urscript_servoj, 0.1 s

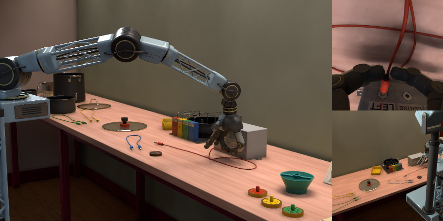R joints 46 72 21 50 -17 57 -121, 800 -549 37, 10 3 -99, 0 100 3, 8, tips 0 -17 158, 30 119 162, 0 15 160, -30 120 161. Torso joints 540. Camera -657 -1929 559, 61 77 -17, 78 -62 0
servoj([0.8101, 1.2494, 0.3604, 0.8769, -0.2995, 0.9943, -2.1135])
rq_move(242)
set_thumb([0.000, -0.017, 0.158])
set_index([0.030, 0.119, 0.162])
set_middle([0.000, 0.015, 0.160])
set_ring([-0.030, 0.120, 0.161])
set_torso([0.540])

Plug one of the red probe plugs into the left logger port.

rq_move(254)
set_thumb([0.000, -0.014, 0.158])
set_index([0.030, 0.124, 0.157])
set_middle([0.000, 0.010, 0.160])
set_ring([-0.030, 0.125, 0.156])
